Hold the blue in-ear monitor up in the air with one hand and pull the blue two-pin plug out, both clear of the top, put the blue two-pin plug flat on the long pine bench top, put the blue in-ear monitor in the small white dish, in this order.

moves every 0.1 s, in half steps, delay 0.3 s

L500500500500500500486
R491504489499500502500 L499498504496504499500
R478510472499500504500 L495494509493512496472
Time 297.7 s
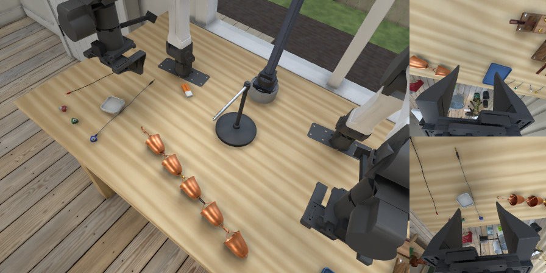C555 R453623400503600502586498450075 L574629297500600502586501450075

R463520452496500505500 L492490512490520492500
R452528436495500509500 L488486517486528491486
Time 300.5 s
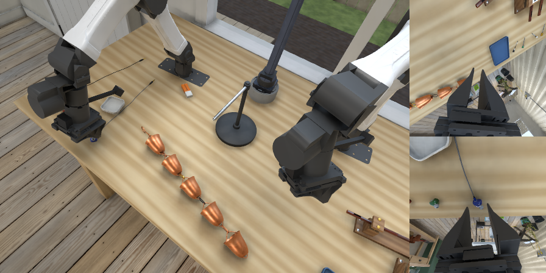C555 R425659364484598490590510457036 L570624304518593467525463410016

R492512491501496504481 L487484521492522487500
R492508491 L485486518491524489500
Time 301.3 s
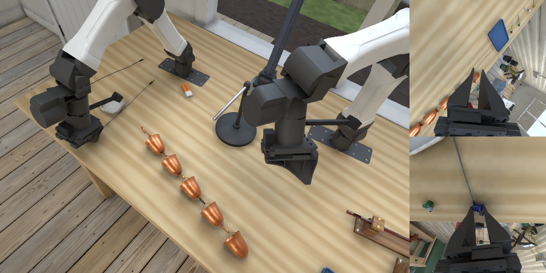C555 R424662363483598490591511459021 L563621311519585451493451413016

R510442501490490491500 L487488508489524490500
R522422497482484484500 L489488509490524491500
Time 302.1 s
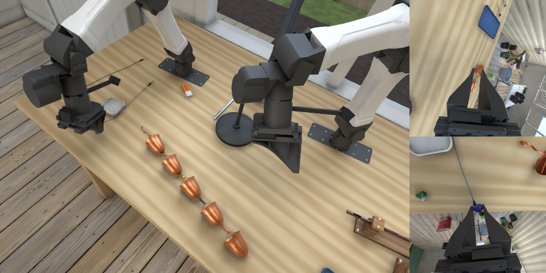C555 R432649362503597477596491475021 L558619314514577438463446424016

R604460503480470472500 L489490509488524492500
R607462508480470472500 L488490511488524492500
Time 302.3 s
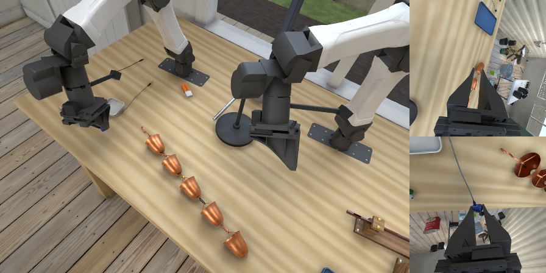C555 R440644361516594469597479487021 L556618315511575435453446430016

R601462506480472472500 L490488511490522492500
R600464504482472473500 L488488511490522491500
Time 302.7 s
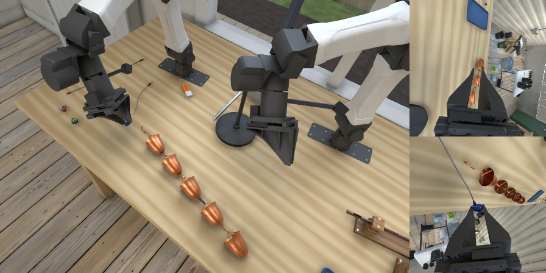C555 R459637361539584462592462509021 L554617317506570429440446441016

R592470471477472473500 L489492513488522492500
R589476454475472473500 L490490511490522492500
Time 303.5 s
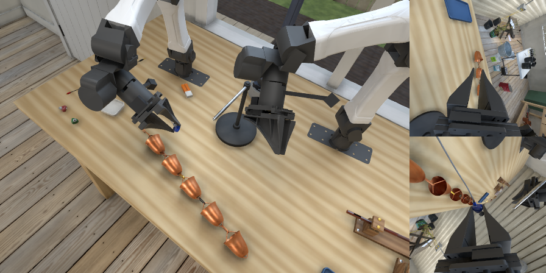C555 R491629349575555463566442548021 L549616321494563422420450466016

R594480419481476475500 L491494508488522492500
R597480423487482481500 L492494506488522492500
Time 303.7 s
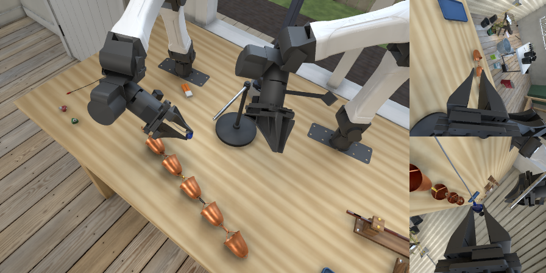C555 R500627342583546467556440558021 L548616322490561421416453474016

R599480423491486489500 L492494504488522492500
R602480426494492494500 L496496501488522492500
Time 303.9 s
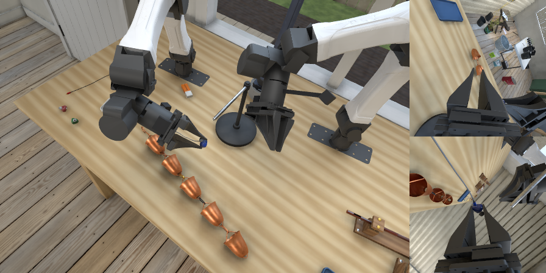C555 R511625332590534473543441568021 L546616323485558420412456484016

R600482428497498497500 L494498498490522492500
R597486437 L496498494490518492500
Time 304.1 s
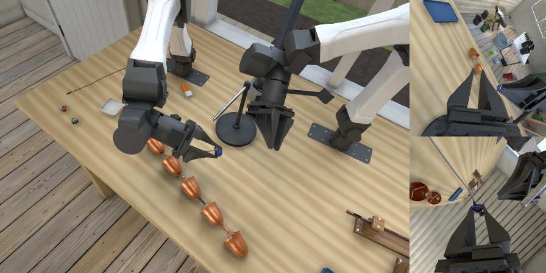C555 R520622325592530476538441571021 L545616323481557420410458492016

R591488448 L496500492494516494500
R573490463 L499500491495512496500
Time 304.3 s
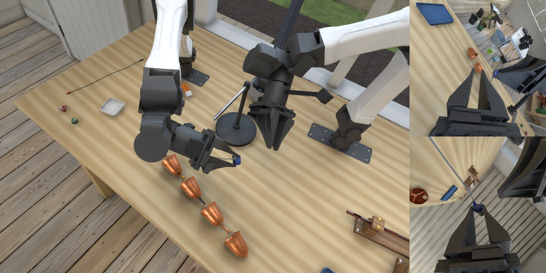C555 R529620318593528476537441572021 L545617323477555420408461499016

R552496475 L503500492496508499500
R530500485 L501500496
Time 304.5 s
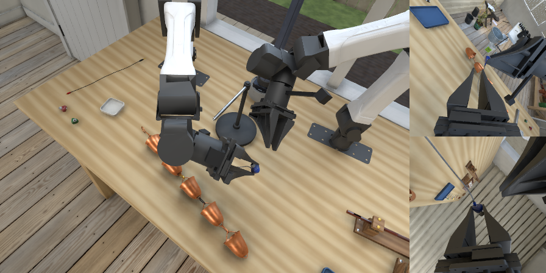C555 R538618314593528476537441572021 L544617323474554420407464505016

R515506488
L501498498500502500500
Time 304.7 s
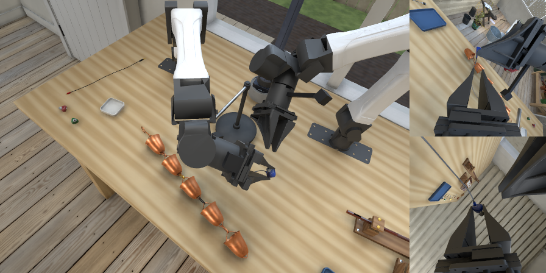C555 R543617312593528476536441572021 L544617322473554420407465508016

hold
hold
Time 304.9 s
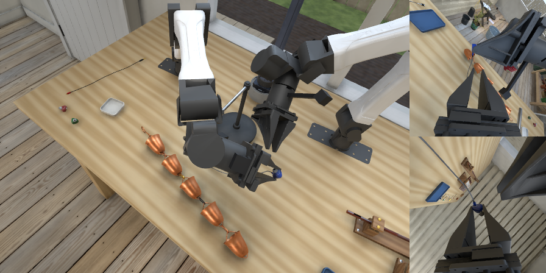C555 R544616311593528477536441572021 L544617322472553420407465509016

L501506484503492499500
L502514469504486495500
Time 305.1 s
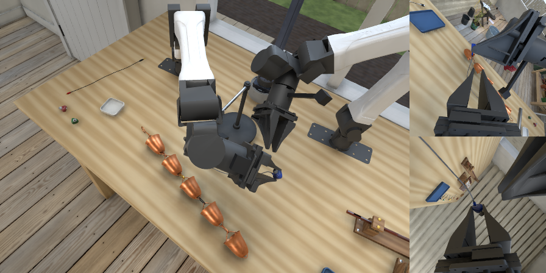C555 R544616311593528477536441572021 L544617322472553420407466510016

L499518460506482494500
L497516459508482494500
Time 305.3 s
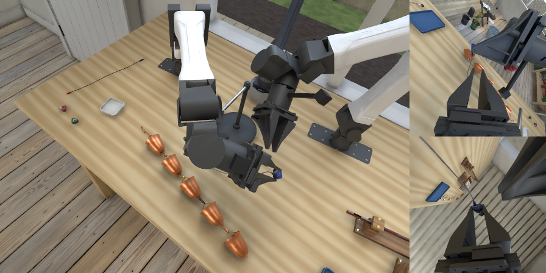C555 R544616311593528477536441572021 L544618321474553420406466508016

L497512463506484496500
L499512472506486496500
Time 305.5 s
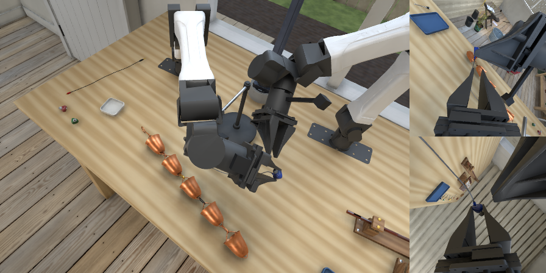C555 R544616311593528477536441572021 L544619317480555419405468502016

L497510482505490497500
L498508487
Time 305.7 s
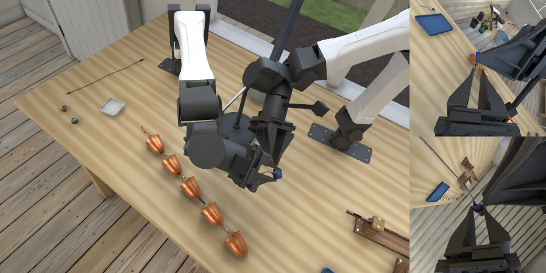C555 R544616311593528477536441572021 L544620314486556418405470496016

L498506493
hold
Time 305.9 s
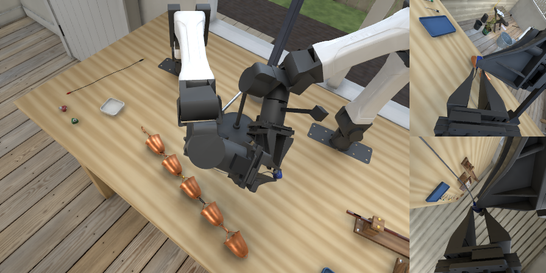C555 R544616311593528477536441572021 L545621312490557418405471492016

hold
L500502494501500503500
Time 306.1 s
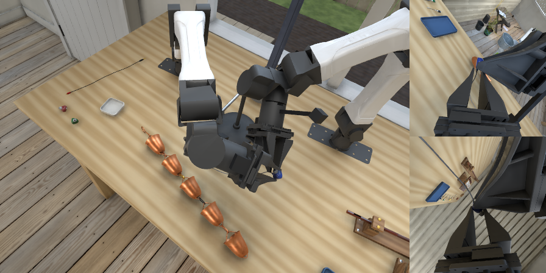C555 R544616311593528477536441572021 L545621311490557419405471491016

L503500491501502504500
L503500491
L504498495501502504496
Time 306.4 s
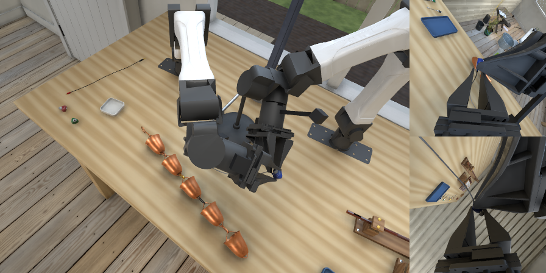C555 R544616311593528477536441572021 L545621311490557419405471491016

L503496497
L503496497499502504497
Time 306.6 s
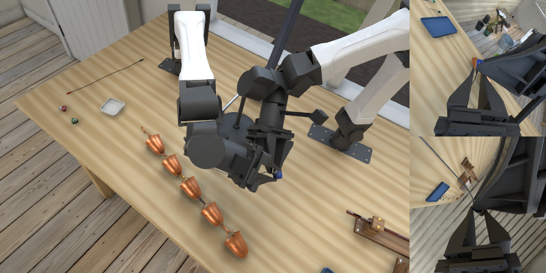C555 R544616311593528477536441572021 L545621310489557419405470492016

hold
L503496499499500502497
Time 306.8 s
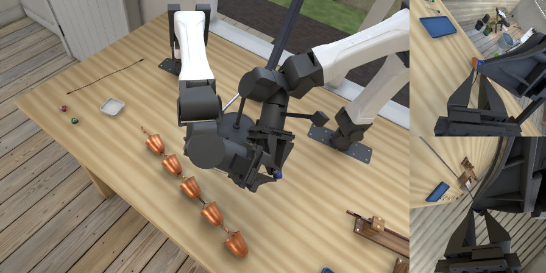C555 R544616311593528477536441572021 L545622310489557419405470492012

hold
L503496497501500503497
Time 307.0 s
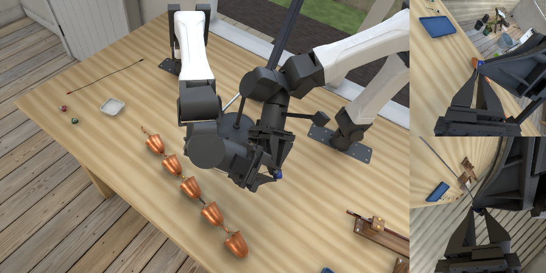C555 R544616311593528476536441572021 L545622310488557419405470493008

hold
R504506493 L503496499
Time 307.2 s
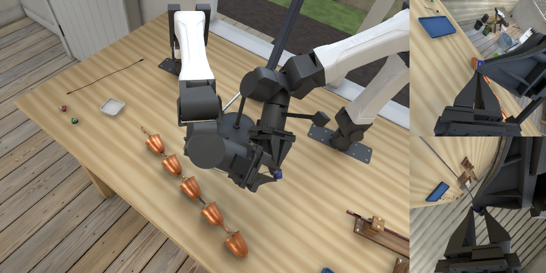C555 R544616311593528476536441572021 L545622310488557419405470493003

R504498493496500501500 L499502502502500501506
R503490491492500499500 L498512506504502499500
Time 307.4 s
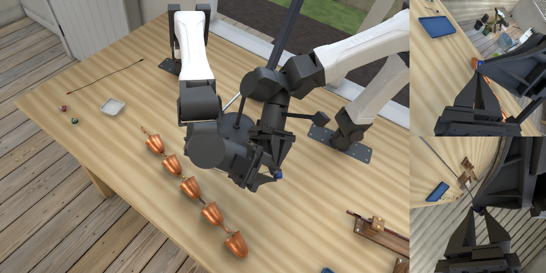C555 R544616311593528476536441572021 L545622310488557419405470493002

R502476488486500497500 L494524511509504497500
R502462488480498498500 L492536516515508494500
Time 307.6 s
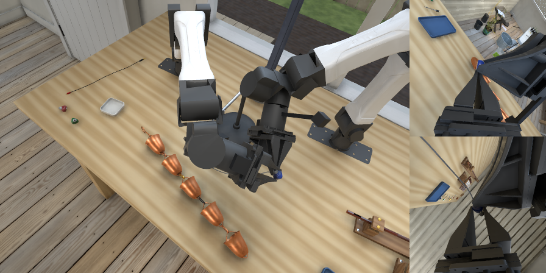C555 R544616311593528476536441572021 L545622310488557419405470493002

R505448485474498496500 L489548522520510492500
R506436481468498496500 L487558527524512491500
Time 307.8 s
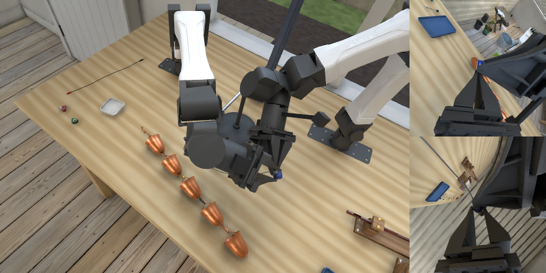C555 R544616311593528476536442573021 L545622310488558419405470493002

R505424478464498494500 L485568533529514489500
R502412475460498495500 L484574537532516487500
R508400477458496494500 L487568534530516487500
R508406482466496495500 L494540519521512492500
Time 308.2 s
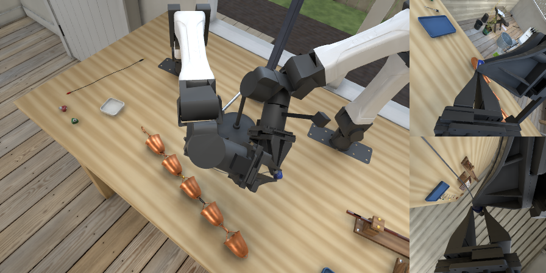C555 R544616310593528476536442573021 L545622311488558420405470493002

R503422484472498495500 L496522511516510495500
R502442488478498495500 L497514508513508494500
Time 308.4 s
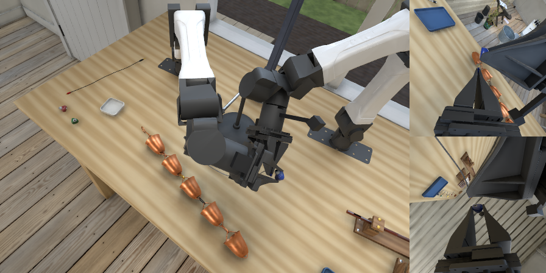C555 R544611308593525473536449578021 L543628314486566426404474496002

R506470496
hold
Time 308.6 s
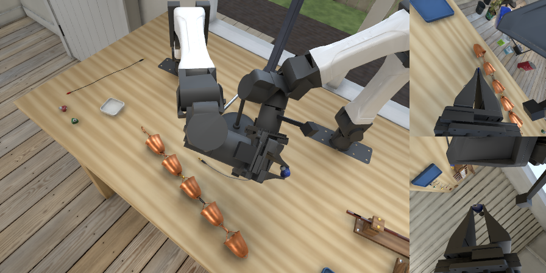C555 R544603306593521471535455582021 L542630315484570430403475497002

hold
hold
